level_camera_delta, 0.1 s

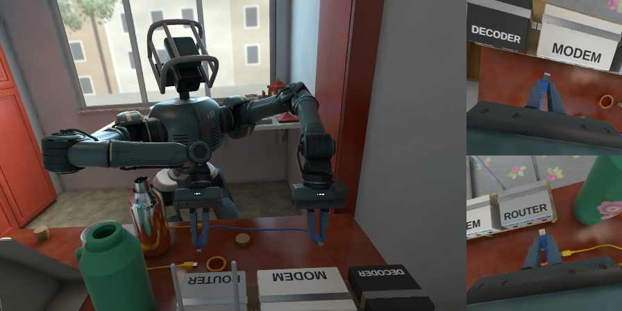R -105 407 488, 0 84 -54, -100 0 0, 14. L 173 407 479, -2 97 -26, -100 -1 3, 14. Base. Camera 533, -2 37 93, 100 6 0

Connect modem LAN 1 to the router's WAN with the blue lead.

R495532497500499500487 L498533498500499500487
